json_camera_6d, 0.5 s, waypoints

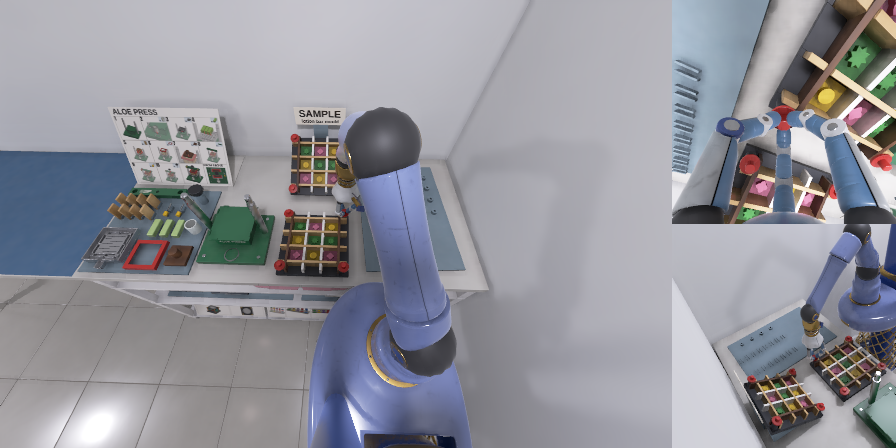R 30 -50 814, -2 54 84, -100 -4 0, 10, tips 0 -13 146, 11 6 146, -12 7 146. Base. Head 1 57. Camera 733, 0 -54 -84
{"arm": {"position": [0.030, -0.050, 0.814], "rotation": [-0.033, 0.841, -0.541, -0.999, -0.038, 0.001], "gripper": 0.010, "thumb": [0.000, -0.013, 0.146], "index": [0.011, 0.006, 0.146], "middle": [-0.012, 0.007, 0.146]}, "base": [0.000, 0.000, 0.000], "head": [0.024, 0.994]}

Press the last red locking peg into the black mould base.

{"arm": {"position": [0.031, -0.044, 0.823], "rotation": [-0.033, 0.841, -0.540, -0.999, -0.039, 0.000], "gripper": 0.000, "thumb": [0.000, -0.004, 0.141], "index": [-0.002, 0.001, 0.139], "middle": [0.002, 0.000, 0.138]}, "base": [0.000, 0.000, 0.000], "head": [0.024, 0.994]}
